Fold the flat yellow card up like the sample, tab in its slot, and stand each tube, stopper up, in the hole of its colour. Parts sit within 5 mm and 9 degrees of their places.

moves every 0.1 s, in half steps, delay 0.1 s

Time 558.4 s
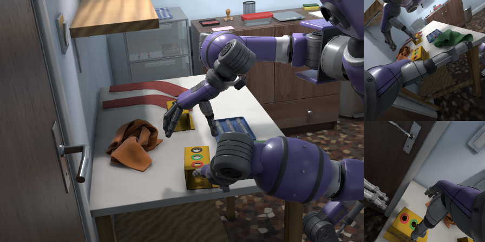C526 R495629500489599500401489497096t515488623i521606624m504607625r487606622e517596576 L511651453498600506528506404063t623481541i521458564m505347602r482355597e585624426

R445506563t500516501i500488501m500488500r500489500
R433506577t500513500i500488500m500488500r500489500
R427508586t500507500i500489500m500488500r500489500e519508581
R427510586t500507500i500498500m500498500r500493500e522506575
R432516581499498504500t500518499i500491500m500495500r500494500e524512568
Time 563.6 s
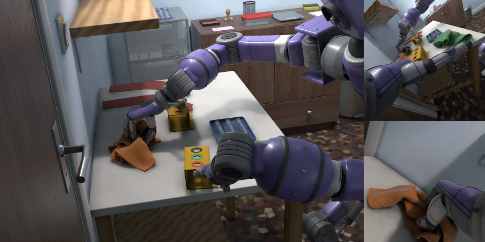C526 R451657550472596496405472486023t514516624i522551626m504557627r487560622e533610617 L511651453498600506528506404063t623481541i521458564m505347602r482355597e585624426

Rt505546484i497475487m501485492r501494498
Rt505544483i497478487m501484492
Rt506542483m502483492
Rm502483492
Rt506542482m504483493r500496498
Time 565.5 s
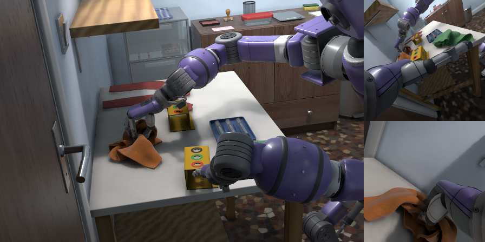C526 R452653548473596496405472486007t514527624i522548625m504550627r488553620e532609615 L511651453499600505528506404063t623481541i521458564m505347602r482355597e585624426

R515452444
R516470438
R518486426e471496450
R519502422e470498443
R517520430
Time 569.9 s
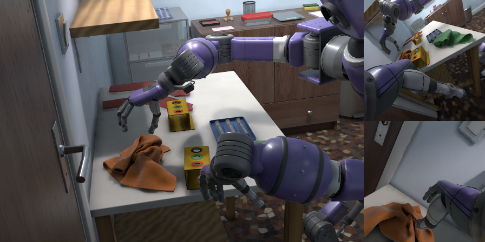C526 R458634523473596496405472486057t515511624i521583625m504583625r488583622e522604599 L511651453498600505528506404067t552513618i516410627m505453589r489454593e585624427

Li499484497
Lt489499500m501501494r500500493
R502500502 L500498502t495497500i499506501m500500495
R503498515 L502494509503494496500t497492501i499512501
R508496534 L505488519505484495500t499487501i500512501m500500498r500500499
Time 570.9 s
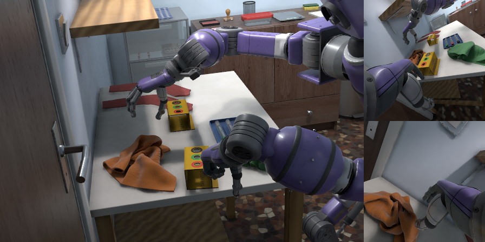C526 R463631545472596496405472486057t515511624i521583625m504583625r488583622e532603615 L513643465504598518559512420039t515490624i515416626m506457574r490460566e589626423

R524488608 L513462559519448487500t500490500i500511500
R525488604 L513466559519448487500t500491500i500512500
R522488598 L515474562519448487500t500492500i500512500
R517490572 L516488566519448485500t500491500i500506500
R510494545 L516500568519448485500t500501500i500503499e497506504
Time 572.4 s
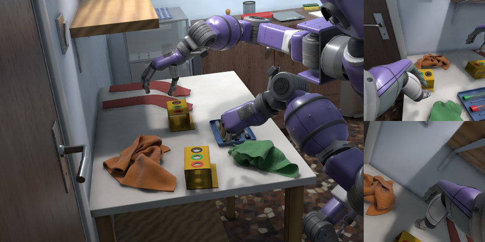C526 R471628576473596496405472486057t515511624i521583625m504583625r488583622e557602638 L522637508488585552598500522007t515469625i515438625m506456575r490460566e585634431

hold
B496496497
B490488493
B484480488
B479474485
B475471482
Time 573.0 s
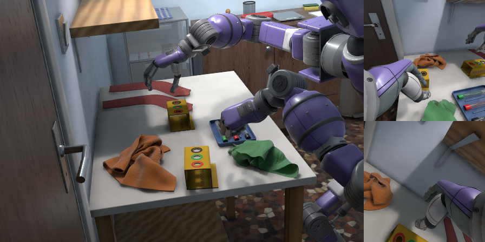C526 R474628588472596497405472488057t515511624i521583625m504583625r488583622e563602649 L523637518490585552598500519008t515469624i515437625m506456575r490460566e584634442

B473469481
B474470481
B478474484
B483480487
B489487492
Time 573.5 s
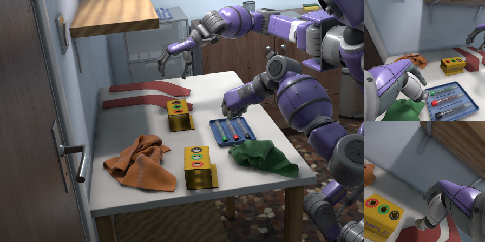C526 R483628618472596498404472495057t515511624i521583625m504583625r488583622e576602673 L528637546493585553599500513008t515469624i515437625m506456575r490460566e584634464

B495494496
hold
hold
hold
hold
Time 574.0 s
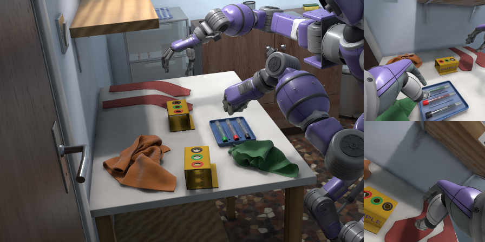C526 R485628622472596499404472496057t515511624i521583625m504583625r488583622e577602675 L529637549494585553599500512008t515469624i515437625m506456575r490460566e584634466

hold
hold
L500512500
L500524500
L500540500
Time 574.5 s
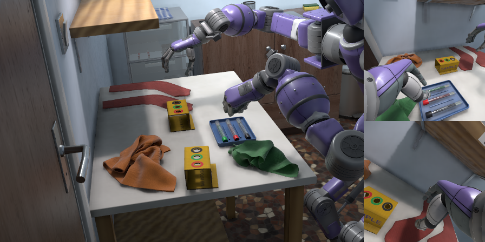C526 R485628622472596499404472496057t515511624i521583625m504583625r488583622e577602675 L529639549494585553599500512008t515469624i515437625m506456575r490460566e585635466

L500552500
L498546500
L500532500
L500516500
hold
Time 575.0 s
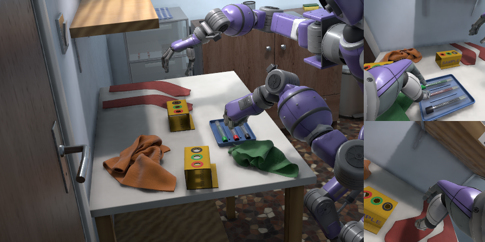C526 R485628622472596499404472496057t515511624i521583625m504583625r488583622e577602675 L529649549494585553599500512008t515469624i515437625m506456575r490460566e589641466

hold
L500500500
L500502500
L500516502
L502530504
L502538502
L500538502
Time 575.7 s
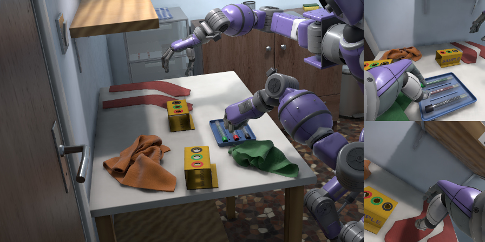C526 R485628622472596499404472496057t515511624i521583625m504583625r488583622e577602675 L529653550494585553599500512008t515469624i515437625m506456575r490460566e591644466

L500532500e510510499
L500524500e508506497
L500520500e506506499
L500516500
hold
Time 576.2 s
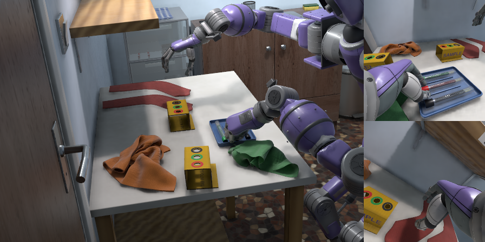C526 R485628622472596499404472496057t515511624i521583625m504583625r488583622e577602675 L529661550493585553599500512008t515469624i515437625m506456575r490460566e593646466

hold
hold
Lt498501500
hold
hold
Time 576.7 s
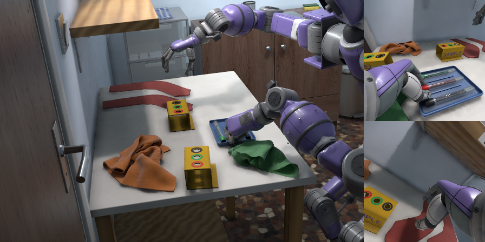C526 R485628622472596499404472496057t515511624i521583625m504583625r488583622e577602675 L529661550493585553599500512008t516469624i515437625m506456575r490460566e593646466

hold
Lt497501501
hold
hold
Lt498496500i500504500
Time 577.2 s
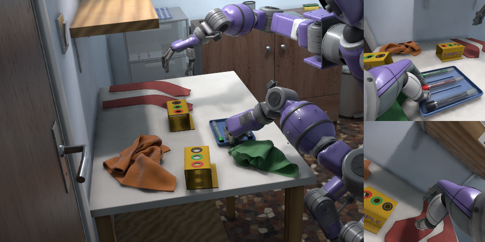C526 R485628622472596499404472496057t515511624i521583625m504583625r488583622e577602675 L529661550493585553599500512007t516469625i515437625m506456575r490460566e593646466

Lt499494500
Li500505500
Lt499497499i500502499
Lt499492497i501508497m500500499r500500499
Lt500486495i503514495m500500497r500500497
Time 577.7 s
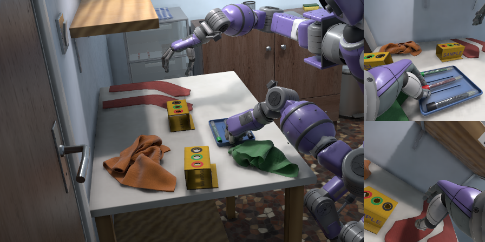C526 R485628622472596499404472496057t515511624i521583625m504583625r488583622e577602675 L529661550494585553599500512004t517467625i515440626m506456574r490460566e593646466

Lt500482493i503517494
Lm500500497r500500497
L500502500m500500497r500500497
L500496500m500500497
L500484500498498500500m500500497r500500497
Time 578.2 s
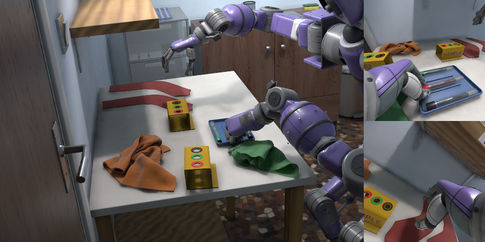C526 R485628623472596499404472496057t515511624i521583625m504583625r488583622e577602675 L529661550494585553599500512002t517465624i516441625m506456571r490460562e593646466

L498466498496500500500t500486496i502514495m500500497r500499497
L495452488492500499500t500491498i501509497m500500497
L492446471482502499500t501493498i501507498m500500497r500499498
L489444459472502498500m500500497r500499498
L484442449466502497500
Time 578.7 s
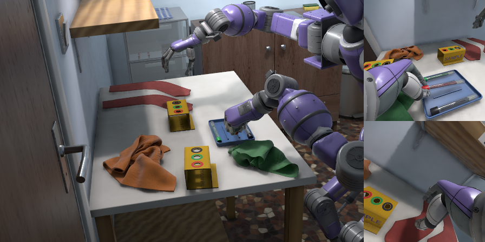C526 R485628623472596499404472496057t515511624i521583625m504583625r488583622e577602675 L528652547494588547599501512003t515466625i516441625m507456566r490459558e588640465

L483442444462502497500t502491497m500499498r500499499
L483446444462502497500t502492498e472422494
L482446446460502497500
L482448450460502499500
L484450456460502499500
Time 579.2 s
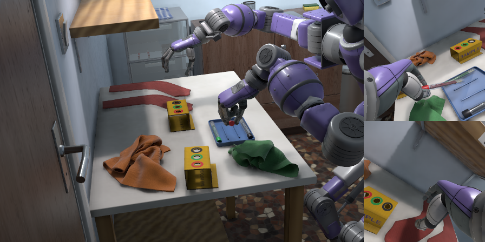C526 R485628622472596499404472496057t515511624i521583625m504583625r488583622e577602675 L523636529497599511600502509004t516466624i516440625m507455563r490458557e579617464

L483452458460502497500e483430507
L483454458460502497500e490416505
L481456460460502497500e496406506
L481460464460502497500e497416510
L483464466460504499500e499422516
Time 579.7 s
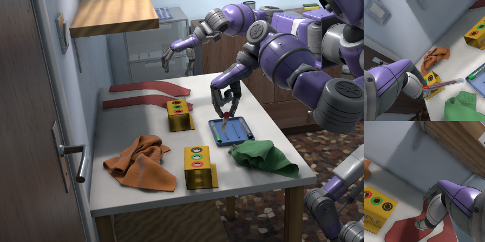C526 R485628622472596499404472496057t515511624i521583625m504583625r488583622e577601675 L518623517500597474600502506004t516466624i516440625m507455563r490458557e576595466

Re498500500 L483468468462504499500t501490497i501509497e500432518
L481466468462502499500t501492498i501507498e502432522
L477472468462502497500e500442526
L472480470462502497500e496460528
L468488469460502499500
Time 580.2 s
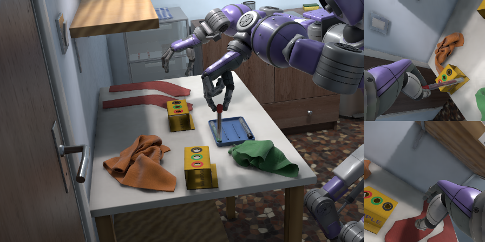C526 R485628623472596499404472496057t515511624i521583625m504583625r488583622e577601675 L513615507501581442600501503004t516466625i516440625m507455563r490458557e576579472

L466496469460502499500t501490497i501509497
L458500470464502499500t502488496i502511496
L450508472468502499500t502492498i501507498r500499499
L450514478474502498500t501491498i501508498
L457514484484502499500t501490497i501509497
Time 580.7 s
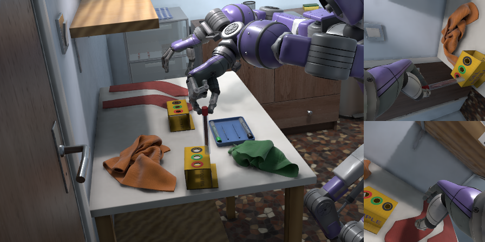C526 R485628622472596499404472496057t515511624i521583625m504583625r488583622e577601675 L502614498501558418600500502004t517466625i516440625m507455563r490457556e572579480

L473510492492502499500t501488496i502512496
L488504495t501490497i502510497m500500499
Lt501492498i501507498
hold
Lm500500501r500500501
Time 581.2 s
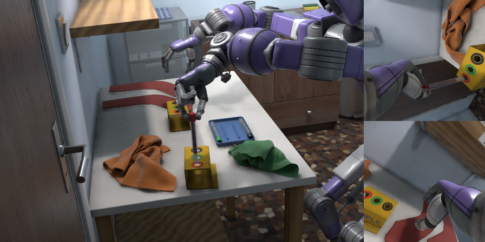C526 R485628622472596499404472496057t515511624i521583625m504583625r488583622e577601675 L497615496501553415600500501004t517466625i516440625m507455563r490457556e571581482

L500502502
L502504502
L502504502
L502506502
L502508502
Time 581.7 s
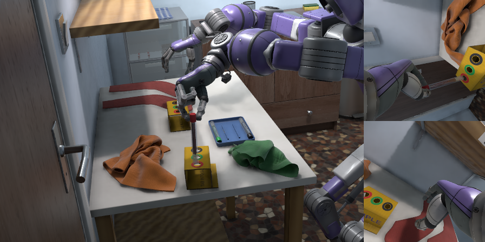C526 R485628622472596499404472496057t515511624i521583625m504583625r488583622e577601675 L497616496501553415600500501004t517466625i516440625m507455564r490457557e571581482

L502508502
L500506500
L500506500
Lt501491497i501508497
Lt502489497i502510497
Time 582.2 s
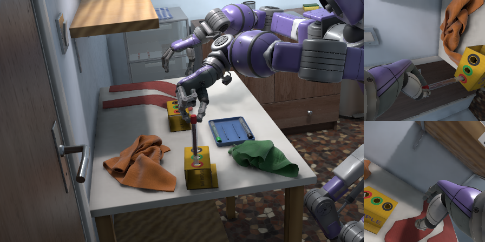C526 R485628623472596499404472496057t515511624i521583625m504583625r488583622e577601675 L497617497501553415600500501004t516466625i516440625m507455564r490457557e571582482

Lt502488496i502512496m500500499r500500499
Lt502486495i502513495
Lt503485495i503515495
L500502500t503483494i503516494
L500498500e502494500
L500496500i502516494e502488504
L498494500t502486495i502514495e502492502
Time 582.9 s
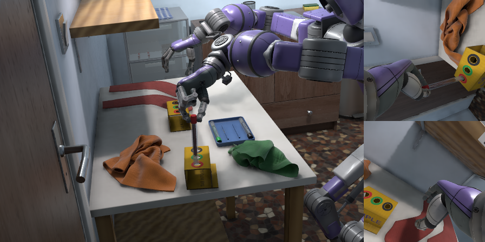C526 R485628622472596499404472496057t515511624i521583625m504583625r488583622e577601675 L497617497501553415600500501003t517465624i516441625m507455563r490457556e571580482

L500494500t501491497i501509497
Lt501493498i501507498
hold
Lm500500501r500500501
hold
hold
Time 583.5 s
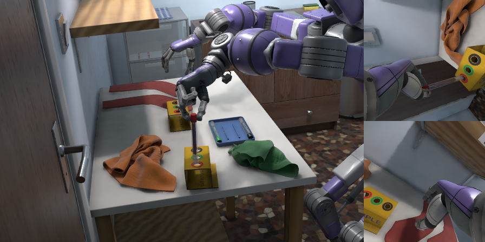C526 R485628622472596499404472496057t515511624i521583625m504583625r488583622e577601675 L497616497501553415600500501004t517466624i516440625m507455563r490457556e571580482

L502500498
hold
L504502498
L504504498
L502506498
L500506500
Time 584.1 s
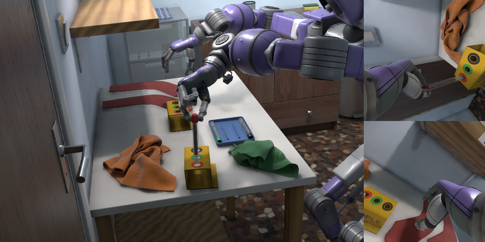C526 R485628622472596499404472496057t515511624i521583625m504583625r488583622e577601675 L498617496501553415600500501004t517466624i516440625m507455563r490457557e571580481

L500506500
L500504500
hold
hold
L500512500
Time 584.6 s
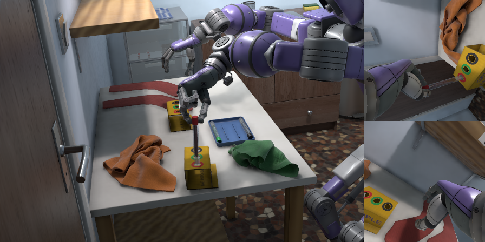C526 R485628622472596499404472496057t515511624i521583625m504583625r488583622e577601675 L498618496501553415600500501004t517466624i516440625m507455563r490457557e571581481

L498526500
L496538500500500498500
L496544500500500496500
L498546502
L500540502500500498500
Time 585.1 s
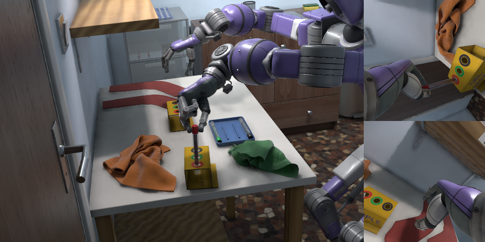C526 R485628622472596499404472496057t515511624i521583625m504583625r488583622e577601675 L498626496502553415600498501004t517466624i516440625m507455563r490457557e569587482

L500528500
L500518500
L500508500
hold
hold
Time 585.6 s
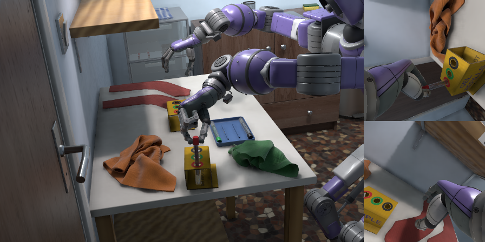C526 R485628622472596499404472496057t515511624i521583625m504583625r488583622e577601675 L498632496502553415600497501004t517466625i516440625m507455563r490457557e569589482

Lt500496499i500504499
Lt501500500i500501500
Lt500501500i500499500
Lt500502500i500498500
Lt500502500i500498500
Lt500503500i500497500
Lt500506500i500495500m500500502r500502503
Lt499505500m500501506r500502506
Lm500501504r500503507
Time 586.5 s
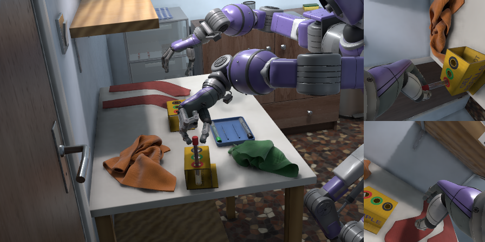C526 R485628622472596499404472496057t515511624i521583625m504583625r488583622e577601675 L498632496502553415600497501013t516473625i516434625m507455566r490458559e569589482

Lm500503505r500501505
Li499499500m499501504r500501504
Lt499500500m499501504
L500498502
L500492504m500500502e500486506
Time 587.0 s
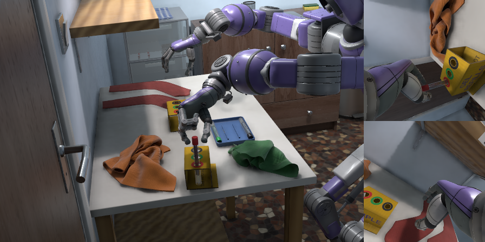C526 R485628622472596499404472496057t515511624i521583625m504583625r488583622e577601675 L498632496502553415600497501014t515474625i515432626m506458572r490460566e569589482

L499480508m500499502e501482506
L501466514502500500500
L504458526510500501500
L511462537522498502500
L518472548538496503500
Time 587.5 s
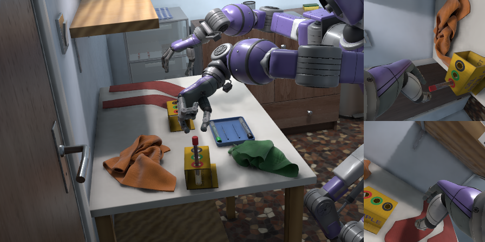C526 R485628623472596499404472496057t515511624i521583625m504583625r488583622e577601675 L499624502502560420600498501015t515474625i515432626m506457574r490460566e569584483

L524484552550496504500
L527492556558496505500e510504475
L529496559562496503500
L531504559562496503500
L531520557562496505500
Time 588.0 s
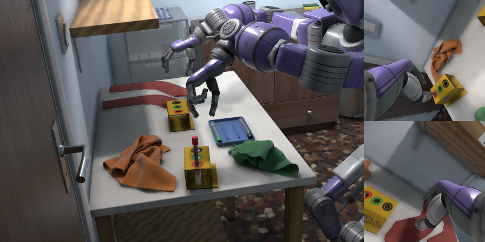C526 R485628622472596499404472496057t515511624i521583625m504583625r488583622e577601675 L505622517502589455600500504015t515474625i515432626m506457574r490460566e571585478

L529536557562496505500
L529552557560496505500
L529564559562496503500e519576461
L531568557562496503500
L530566555560494505500
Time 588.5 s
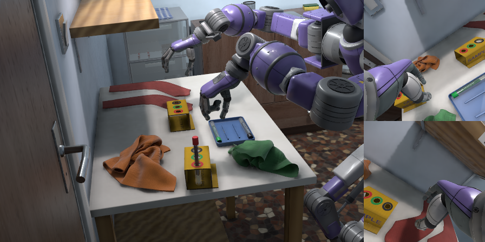C526 R485628623472596499404472496057t515511624i521583625m504583625r488583622e577601675 L514637537497599517600501509015t515474625i515432626m506457574r490460566e576607466

L528564552558496505500
L524556544548498504500
L517538532534498503500
L508522519520498502500
L503510506
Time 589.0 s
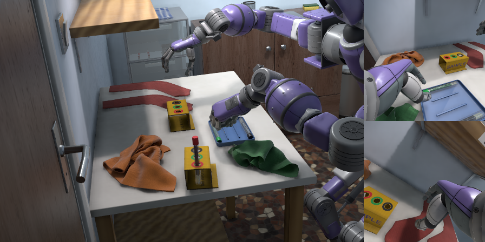C526 R485628623472596499404472496057t515511624i521583625m504583625r488583622e577601675 L519649549493585552599500512015t515474625i515432626m506457574r490460566e584626462

hold
L500500500
hold
L496508502
L492524501500502500500
L492534501500504500500e504510500
L494536501
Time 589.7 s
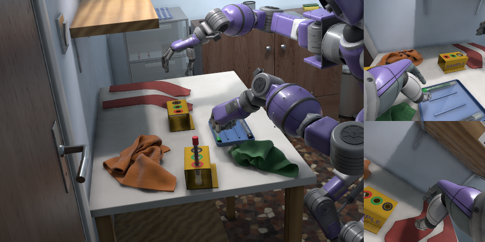C526 R485628623472596499404472496057t515511624i521583625m504583625r488583622e577601675 L519653549494585553599500511015t515474625i515432626m506457574r490460566e584628462

L500530500
L508518501
L512508501
L516502501
L514502501
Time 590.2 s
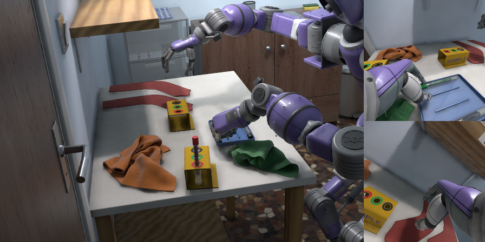C526 R485628622472596499404472496057t515511624i521583625m504583625r488583622e577601675 L519658549494585553599501510015t515474625i515432626m506457574r490460566e586631462

L506504500i500501500
L498508500
L496512500
L496516500
L498520500
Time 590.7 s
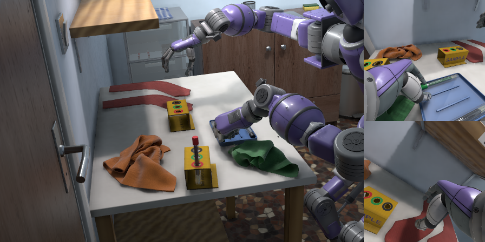C526 R485628622472596499404472496057t515511624i521583625m504583625r488583622e577601675 L520659549493585553599501510014t515474625i516434625m506457574r490460566e587632462

L500522502
Li499496501
Li498494501
Li498493501
hold
L504516500i497492502
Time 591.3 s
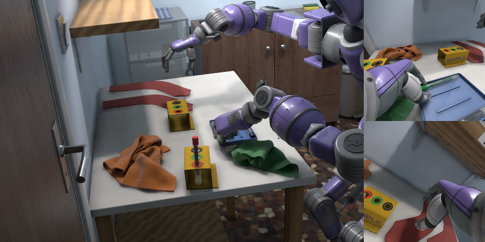C526 R485628622472596499404472496057t515511624i521583625m504583625r488583622e577601675 L520659549492584553599502510012t515474625i516437624m506457574r490460566e587632462

L510512501i497491502
L514508503i497491502
L518504503
L522502504
L524500504
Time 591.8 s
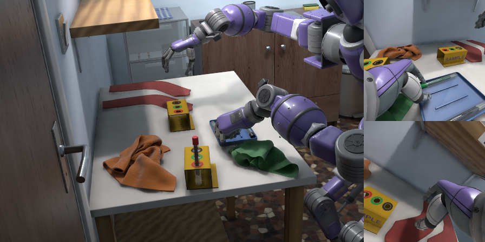C526 R485628622472596499404472496057t515511624i521583625m504583625r488583622e577602675 L523658550493585553599502510017t515474625i514427626m506457574r490460566e587632461

L518496501i499501500
L508490501i500503500e496486496
L500488500i500504500
Li501505500
Li501504499
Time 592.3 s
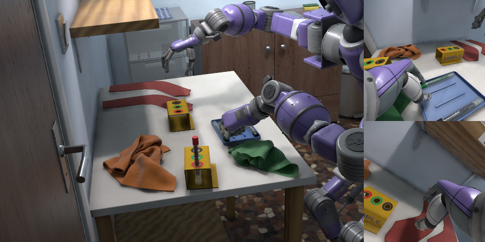C526 R485628623472596499404472496057t515511624i521583625m504583625r488583622e577602675 L526656550494585553599501510016t515474625i514429626m506457574r490460566e587630461

hold
hold
L504498502t500504500i500496500
L510498503500498500500t500510500i500490500
L514498503500494500500t500515500i500485500
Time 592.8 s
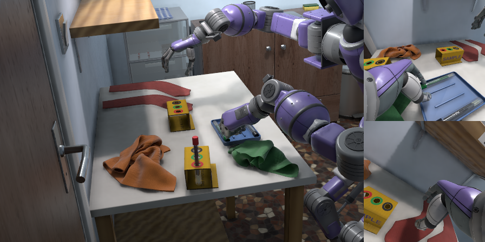C526 R485628622472596499404472496057t515511624i521583625m504583625r488583622e577602675 L526656550494585553599500510017t515476625i515431625m506457574r490460566e587630461

L516500503500492500500t500518500i500483500
L518498505500494500500t500518500i500482500
L518498505500494500500t500519500i500482500
L516500503500494500500t500518498i500484498
L514500503500494498500t500513498i500488498
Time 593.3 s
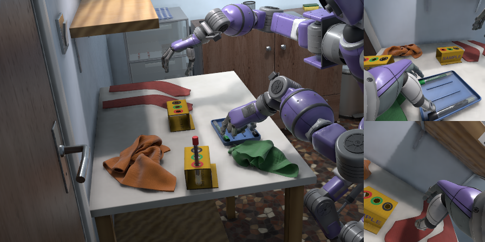C526 R485628622472596499404472496057t515511624i521583625m504583625r488583622e577602675 L531656552491585552599501517058t515503625i515403626m506457574r490460566e587632461

L510500503
L504500502500498500500
hold
hold
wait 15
L502504500t500495502i500511502
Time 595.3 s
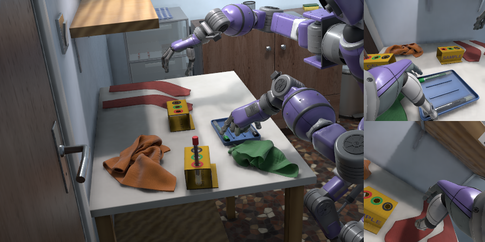C526 R485628622472596499404472496057t515511624i521583625m504583625r488583622e577602675 L532656552490585552598500519072t515512623i515394624m506457574r490460566e587633462

L502510500t500489502i500516502
L500514500t500489501i500516501
L498514500t500488500i500512500
L500510500i500511500
Li500513500
